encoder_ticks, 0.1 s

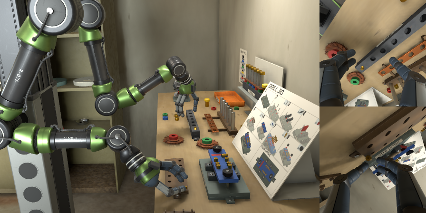R joints -2 -40 126 -33 -53 -36, 393 -237 42, 85 18 -50, 10 86 50, 18, tips 0 -18 146, 12 17 146, -12 17 147. L joints 5 -1 121 -21 -86 -151, 482 297 101, 0 0 -100, 77 64 0, 78, tips 0 48 146, 12 -47 147, -12 -47 147. Torso joints 666. Base. Camera 321 -1038 531, 2 96 -29, 100 -3 -4
2028,1598,3486,1674,1450,1640,18,0,-18,146,12,17,146,-12,17,147,2107,2039,3428,1805,1070,336,78,0,48,146,12,-47,147,-12,-47,147,666,0,0,2048

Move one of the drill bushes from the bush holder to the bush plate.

2027,1601,3463,1665,1466,1655,18,0,-18,146,12,17,146,-12,17,147,2107,2039,3428,1805,1070,336,79,0,48,146,12,-47,147,-12,-47,147,666,0,0,2048
